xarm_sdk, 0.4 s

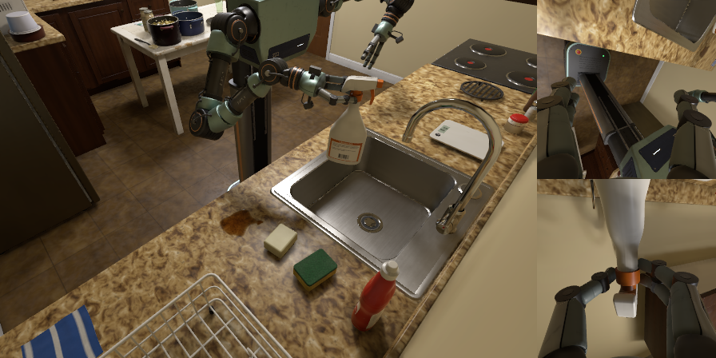R 562 -214 1215, 93 35 -11, -36 93 0, 25, tips 0 -20 144, 12 21 146, -12 23 146. L 338 231 1115, -7 -57 -82, 25 -80 54, 126, tips 0 75 145, 12 -74 147, -12 -74 147. Camera 928 -874 1608, -52 49 -69, 69 72 -1
right.set_servo_cartesian([562.2, -214.2, 1215.4, -179.7, 83.9, -158.8])
right.set_gripper_position(169)
right.move_thumb(0.0, -20.4, 144.1)
right.move_index(11.5, 21.0, 145.7)
right.move_middle(-11.5, 22.8, 146.2)
left.set_servo_cartesian([337.9, 231.4, 1115.4, 146.4, 11.5, 10.1])
left.set_gripper_position(850)
left.move_thumb(0.0, 75.1, 145.4)
left.move_index(11.5, -74.1, 146.5)
left.move_middle(-11.5, -74.1, 146.5)

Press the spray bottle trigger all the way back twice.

right.set_servo_cartesian([533.6, -152.0, 1211.7, -188.4, 83.6, -151.0])
right.set_gripper_position(72)
right.move_thumb(0.0, 3.7, 134.1)
right.move_index(11.5, 1.5, 138.5)
right.move_middle(-11.5, -0.2, 137.2)
left.set_servo_cartesian([352.3, 171.7, 1112.2, 128.2, 17.1, 10.3])
